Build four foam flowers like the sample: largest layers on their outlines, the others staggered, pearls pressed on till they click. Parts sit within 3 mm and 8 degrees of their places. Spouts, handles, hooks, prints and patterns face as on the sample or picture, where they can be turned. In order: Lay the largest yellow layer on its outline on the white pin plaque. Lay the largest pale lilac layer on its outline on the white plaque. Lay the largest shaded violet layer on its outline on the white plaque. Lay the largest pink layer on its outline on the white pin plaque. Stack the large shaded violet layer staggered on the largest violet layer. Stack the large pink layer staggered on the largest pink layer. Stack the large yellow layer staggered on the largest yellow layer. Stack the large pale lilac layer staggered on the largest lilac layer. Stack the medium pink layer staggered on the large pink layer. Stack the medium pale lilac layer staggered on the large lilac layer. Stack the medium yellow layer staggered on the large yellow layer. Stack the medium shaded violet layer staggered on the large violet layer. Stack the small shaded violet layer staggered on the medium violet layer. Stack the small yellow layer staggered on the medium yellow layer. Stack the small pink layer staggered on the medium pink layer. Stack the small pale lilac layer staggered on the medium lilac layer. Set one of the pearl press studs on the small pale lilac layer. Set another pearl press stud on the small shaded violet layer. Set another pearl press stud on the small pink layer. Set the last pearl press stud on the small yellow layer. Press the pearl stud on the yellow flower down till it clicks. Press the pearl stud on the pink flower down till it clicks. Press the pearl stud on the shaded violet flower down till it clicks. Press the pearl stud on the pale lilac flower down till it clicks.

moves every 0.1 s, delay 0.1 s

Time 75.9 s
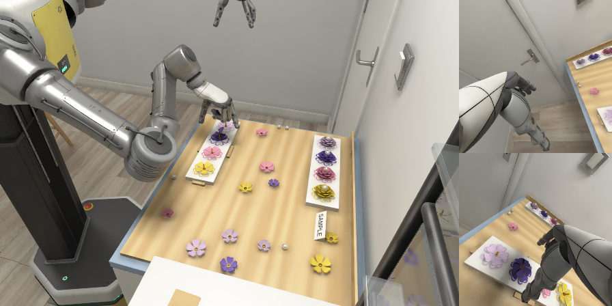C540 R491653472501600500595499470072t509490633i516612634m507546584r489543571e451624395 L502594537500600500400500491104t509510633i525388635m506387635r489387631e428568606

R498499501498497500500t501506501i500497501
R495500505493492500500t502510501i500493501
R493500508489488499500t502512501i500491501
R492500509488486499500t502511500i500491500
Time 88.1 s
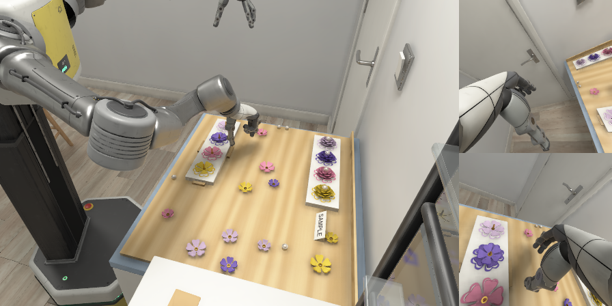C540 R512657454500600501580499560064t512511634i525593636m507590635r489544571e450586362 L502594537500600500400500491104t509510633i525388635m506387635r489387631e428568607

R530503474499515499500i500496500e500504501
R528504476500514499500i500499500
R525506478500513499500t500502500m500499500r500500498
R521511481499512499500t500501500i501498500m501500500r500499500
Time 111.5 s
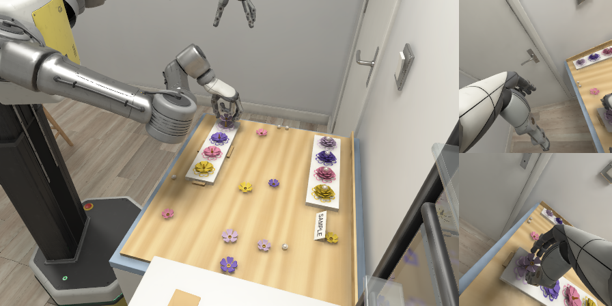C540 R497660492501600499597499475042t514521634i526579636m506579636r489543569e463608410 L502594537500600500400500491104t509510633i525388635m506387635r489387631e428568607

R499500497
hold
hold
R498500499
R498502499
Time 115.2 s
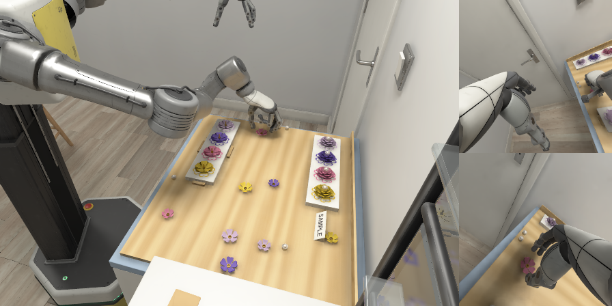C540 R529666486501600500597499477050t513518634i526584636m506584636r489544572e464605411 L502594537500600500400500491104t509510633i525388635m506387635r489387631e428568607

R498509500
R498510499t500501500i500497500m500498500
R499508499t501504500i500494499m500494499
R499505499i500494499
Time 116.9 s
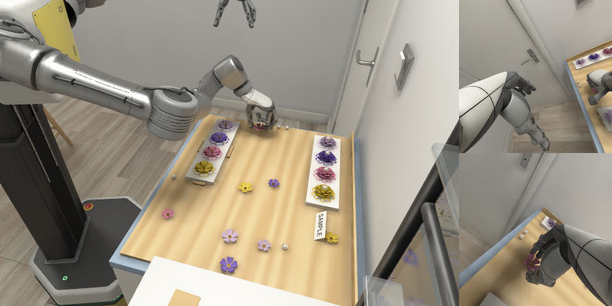C540 R525663484501600499599499486036t514523634i525575635m506575635r489544569e464602405 L502595537500600500400500491104t509510633i525388635m506387635r489387631e428568607

R465493473500488500500e491492457
R463496471500487501500
R460499469500487501500
R458500467500486501500
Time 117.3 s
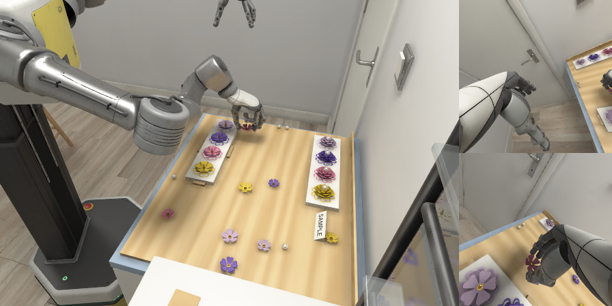C540 R512658473502600500600498503036t514523634i525575636m506575635r489544569e460599387 L502594537500600500400500491104t509510633i525388635m506387635r489387631e428568607

R458500467500486501500
R461500470500487501500e478492458
R465501473500489501500e480490465
R469502476500490501500
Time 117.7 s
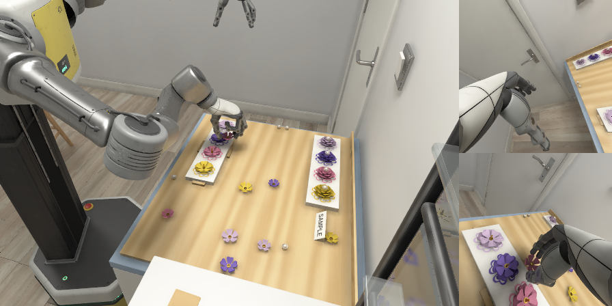C540 R494658459502600500597498523036t514523634i525574636m506575635r489544569e449597364 L502594537500600500400500491104t509510633i525388635m506387635r489387631e428568607

R476503482500491501500
R483504488500494501500
R492503494500497501500
hold
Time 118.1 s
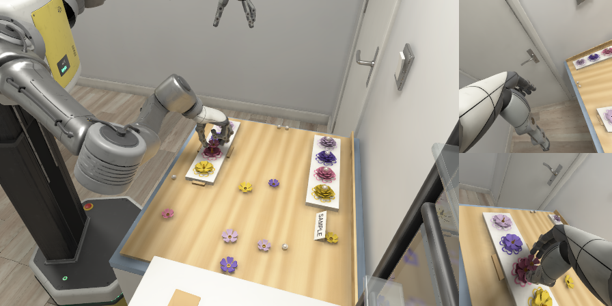C540 R486660453501600500594499533036t514523634i525574636m506575635r489544569e444596357 L502594537500600500400500491104t509510633i525388635m506387635r489387631e428568606

Rt500503500i500498500m500498500
Rt500503500
Rt500503499
Rt499503499
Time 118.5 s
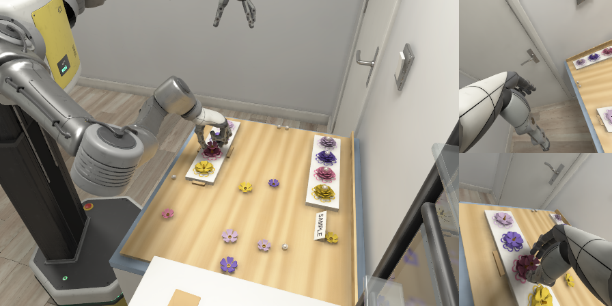C540 R486660453500600500594500534035t514523635i526574636m506574636r489544569e444596357 L502594537500600500400500491104t509510633i525388635m506387635r489387631e428568606

Rt499503499
R498499501t499503499
Rt499502499
Rt499502500
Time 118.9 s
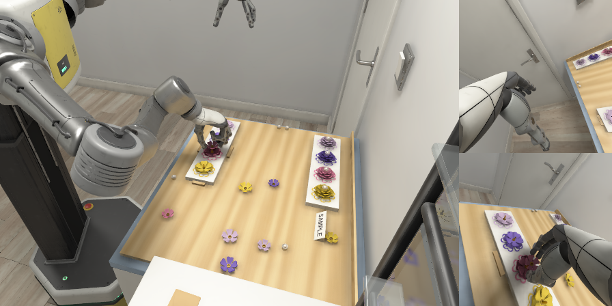C540 R486660453500600500594500534035t514523634i526574636m506574636r489544569e444596357 L502594537500600500400500491104t509510633i525388635m506387635r489387631e428568606

hold
hold
R499500500500498500500t499503499
R499502500t499503499
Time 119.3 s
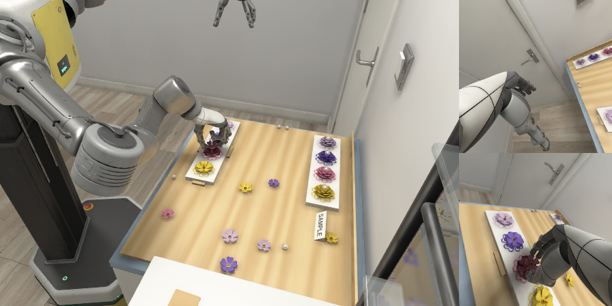C540 R485660453500600500594500534035t514523634i526574636m506574636r489544569e444596357 L502594537500600500400500491104t509510633i525388635m506387635r489387631e428568606

R499504500500498499500
R499505500
R499506500
R499506500t499502500
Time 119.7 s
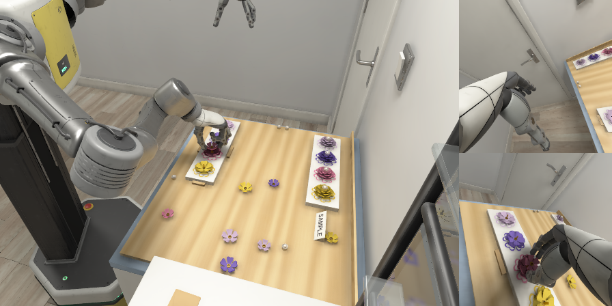C540 R485662453501600500593499536034t514523634i526574636m506574636r489544569e443597357 L502594537500600500400500491104t509510633i525388635m506387635r489387631e428568606

R499505500t500501500i500499500m500499500
Rt500499500i500501500m500501500
R499501500
Rt500499500i500502500m500502500
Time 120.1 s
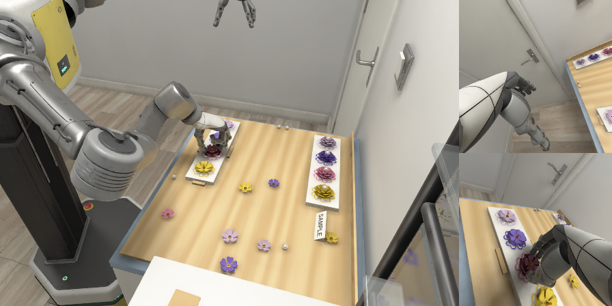C540 R486664453501600500593499536036t514522634i526574636m506574636r489544569e443598357 L502594537500600500400500491104t509510633i525388635m506387635r489387631e428568606

Rt500499500
Rt500497500i500503500m500503500
Rt499496500i500506500m500506500r500500501
Ri500506500r500500502
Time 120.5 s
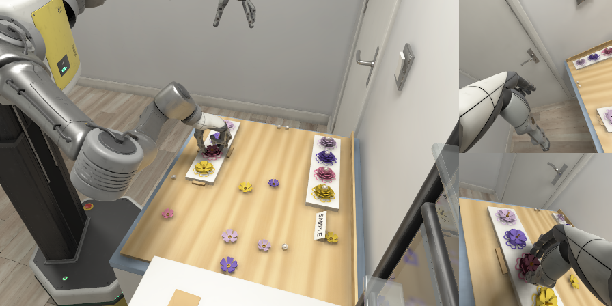C540 R486664453501600500593499536041t514520634i526577636m506577636r489544569e443598357 L502594537500600500400500491104t509510633i525388635m506387635r489387631e428568606

Rt500499500
R499495498t500501500
R500487494500501500500t500502500
R502483485500503500500m500500499
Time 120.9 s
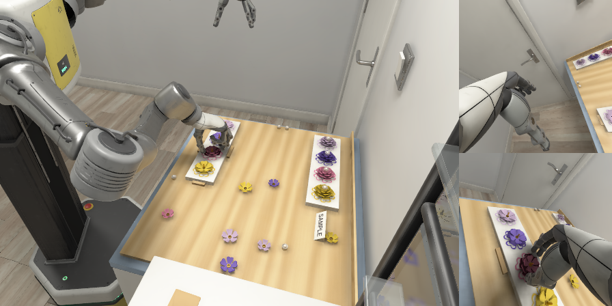C540 R486664453501600500593499536047t513518634i526582636m506582636r489544571e443598357 L502594537500600500400500491104t509510633i525388635m506387635r489387631e428568606

R504486473500506500500e490482484
R505491463500508500500t500498500i500502500m500502500
R506495459500509500500r500500501
R507498455500509500500
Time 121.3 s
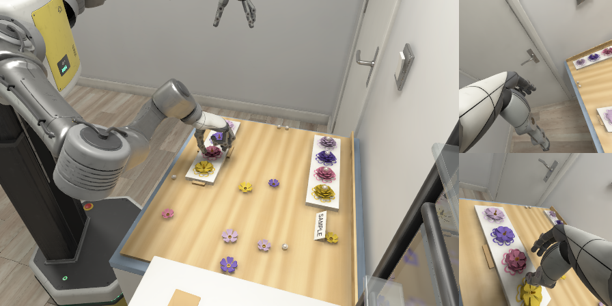C540 R487658443501600500596499529047t513520634i526583636m506582635r489544571e438591350 L502594537500600500400500491104t509510633i525388635m506387635r489387631e428568606

R508499451500510500500
R509499449500511500500e476483479
R509499448499512500500e477482481
R509499447499512500500e477483483
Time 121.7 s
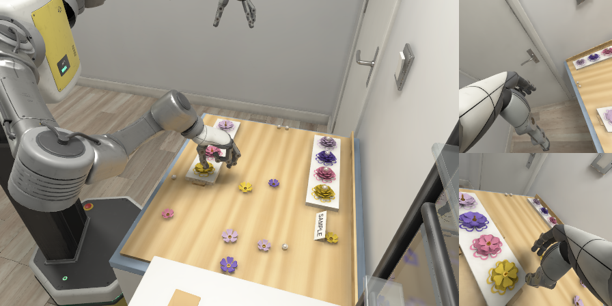C540 R491658423501600501599499516049t513518634i526584636m506583636r489544572e428586340 L502594537500600500400500491104t509510633i525388635m506387635r489387631e428569606

R508500446500512500500e476484484
R508499447500511500500
R508499448499511500500
R508499451499511500500
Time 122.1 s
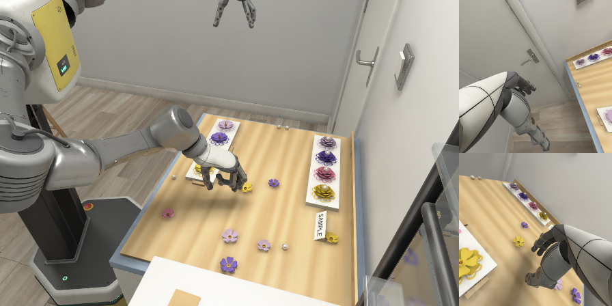C540 R495658399500600500600500497049t513518634i526584636m506583636r489544572e416577332 L502594536500600500400500491104t509510633i525388635m506387635r489387631e428568606

R508502454500511500500
R507505459500509499500
R506510464499508499500
R503515472499508500500
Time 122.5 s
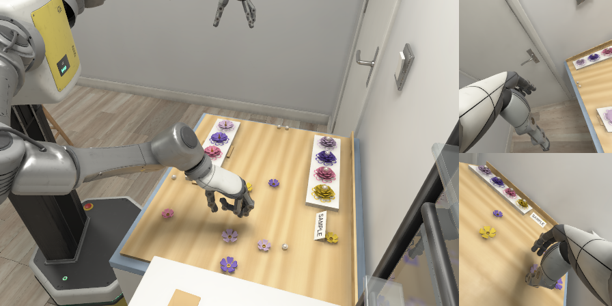C540 R499660380501600500599499483049t513518634i526584636m506583636r489544572e410575330 L502594536500600500400500491104t509510633i525388635m506387635r489387631e428568606

R502517483500506500500e505508502
R500514493500504500500
R500507499
hold
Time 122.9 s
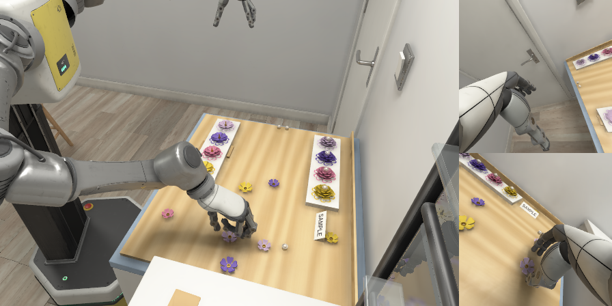C540 R500666373500600500597500475050t513518634i526584636m506583636r489544572e411577330 L502594536500600500400500491104t509510633i525388635m506387635r489387631e428568607

hold
hold
hold
R498502501
R498506501
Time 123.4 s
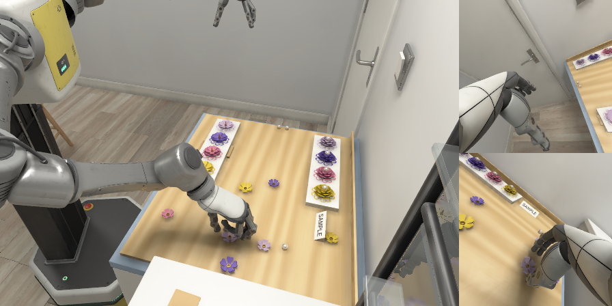C540 R500667374500600500597500475050t513518634i526584636m506583636r489544572e411577330 L502594536500600500400500491104t509510633i525388635m506387635r489387631e428568607

R498510500500501500500
R499511500t500502500i500497500m500498500
R499508501t501505500i500494500m500495500
R499503501t501505500i500494500m500495500
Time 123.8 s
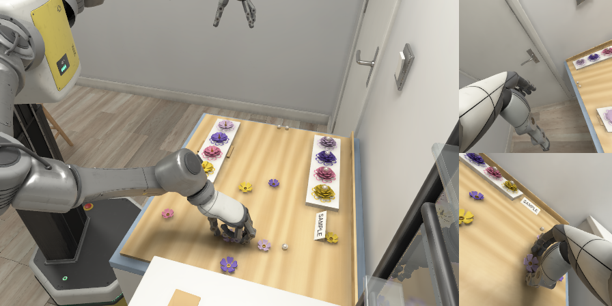C540 R500671374500600500597500475045t514520634i526581636m506581636r489544572e411580331 L502594536500600500400500491104t509510633i525388635m506387635r489387631e428568607

R499501501t501504500i500494500m500495500
Rt501504500i500493499m500495499
Ri500493499m500495499
Rt500499500i500496500m500495500
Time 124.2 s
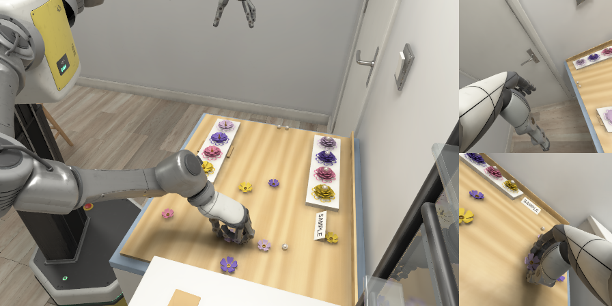C540 R500671374500600500597500475036t514524634i526576636m506575635r489544572e411581331 L502594536500600500400500491104t509510633i525388635m506387635r489387631e428568607

Rt500501500i499499500m501500500r500500499
Rr500500498
R498499500
R498492501
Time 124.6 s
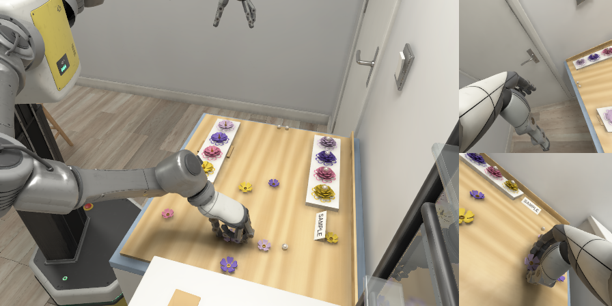C540 R500671374500600500597500475036t514523634i526576636m507575635r489544570e412581331 L502594537500600500400500491104t509510633i525388635m506387635r489387631e428568607

R499482503500499500500
R499472512500497499500r500500499
R499469523499495499500
R498476534499494500500
